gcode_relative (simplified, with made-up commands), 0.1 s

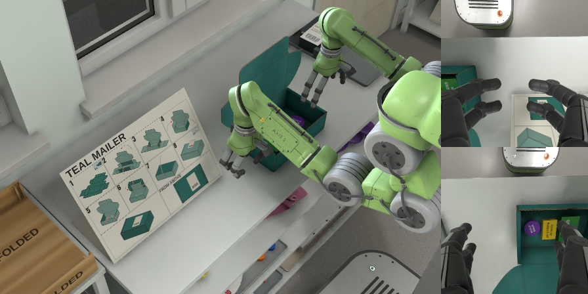R 486 -125 150, 0 0 -100, -4 100 0, 126, tips 18 -74 146, 18 74 147, -18 74 147, -18 -74 147. L 453 252 139, 0 0 -100, 0 100 0, 37, tips 18 27 131, 18 -26 131, -18 -26 131, -18 27 131. Base. Camera -213 980 1370, 47 -45 -76, -69 -72 0

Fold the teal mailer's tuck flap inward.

T1 G91 G1 X3.7 Y-4.6 Z5.9 A3.1 B1.2 C-4.2 S120.6
T1 M100 (thumb) 0.0 4.5 0.0
T1 M100 (index) 0.0 -3.9 0.0
T1 M100 (middle) 0.0 -3.9 0.0
T1 M100 (ring) 0.0 3.9 0.0
T2 G91 G1 X4.8 Y-3.6 Z6.8 A-3.2 B1.1 C4.2 S37.2
